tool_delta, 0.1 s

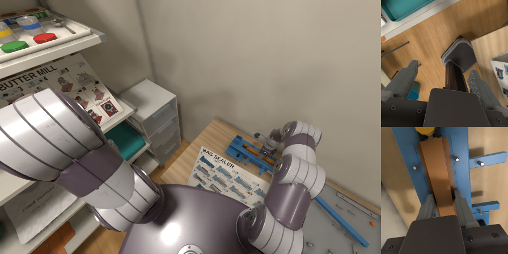R 461 832 401, 0 100 0, -63 0 -77, 37. L -349 516 242, -1 100 0, 96 0 27, 94. Base. Camera 907, 0 80 60, 100 0 0

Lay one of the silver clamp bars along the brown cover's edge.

R501500485500500500505 L500500500
